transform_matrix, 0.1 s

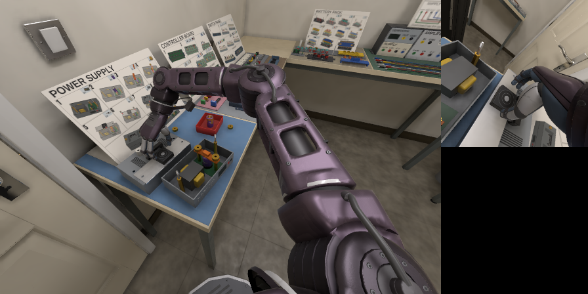R 526 -68 102, 0 0 -100, -43 90 0, 55, tips 12 5 105, 20 72 105, 5 73 105, -8 34 55, -18 33 49. Base. Head -31 46. Camera 121 -43 483, 60 -36 -72, -51 -86 0
matrix: -0.903 -0.429 -0.002 0.526 -0.429 0.903 0.000 -0.068 0.002 0.001 -1.000 0.102; gripper: 0.055; thumb: 0.012 0.005 0.105; index: 0.020 0.072 0.105; middle: 0.005 0.073 0.105; ring: -0.008 0.034 0.055; little: -0.018 0.033 0.049
base: 0.000 0.000 0.000
head: -0.537 0.798

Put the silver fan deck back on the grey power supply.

matrix: -0.892 -0.453 -0.003 0.526 -0.453 0.892 0.001 -0.068 0.002 0.003 -1.000 0.089; index: 0.020 0.073 0.105; little: -0.018 0.034 0.049
